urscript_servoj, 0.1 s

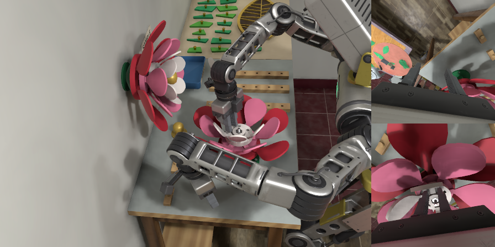R joints 116 -5 -110 70 129 -80 88, 421 89 161, -11 5 -99, -37 -93 -1, 22. L joints 131 62 -124 79 -62 106 52, 415 407 212, -19 -14 -97, 61 -79 0, 60. Torso joints 308. Base. Camera 209 1012 1086, 27 -67 -69, -95 -28 -10
servoj([2.0244, -0.0807, -1.9129, 1.2229, 2.2545, -1.3990, 1.5369]) # right
rq_move(204) # right
servoj([2.2928, 1.0869, -2.1676, 1.3788, -1.0852, 1.8476, 0.9087]) # left
rq_move(116) # left
set_torso([0.308])
set_base([0.000, 0.000, 0.0000])

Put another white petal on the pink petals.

rq_move(191) # right
set_base([0.000, 0.000, -0.0002])
